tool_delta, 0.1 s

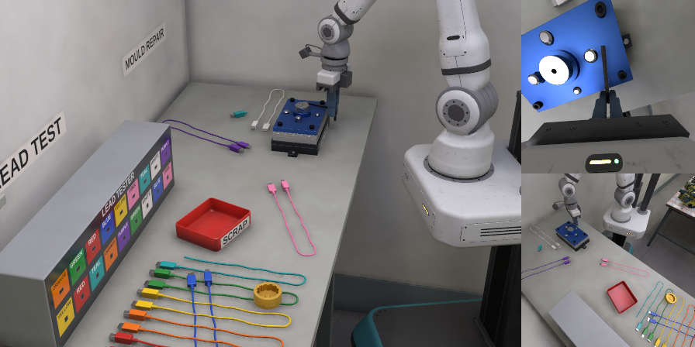R 182 816 1798, 0 100 -1, 50 1 87, 5. Camera 881, 0 49 87, 100 1 0

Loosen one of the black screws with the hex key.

R502501470500500500495
